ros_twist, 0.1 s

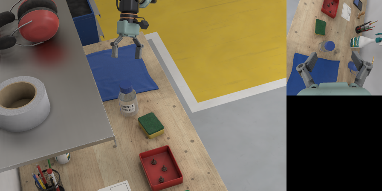R 239 447 230, 31 57 -76, 83 23 51, 96. Base. Camera 504 1769 1321, -17 -70 -69, -95 31 -9

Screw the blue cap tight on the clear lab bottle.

twist: {linear: {x: -0.003, y: -0.004, z: -0.002}, angular: {x: 0.00, y: 0.00, z: 0.00}}
gripper: {position: 0.096}
cmd_vel: {linear: {x: 0.000, y: 0.000}, angular: {z: 0.00}}
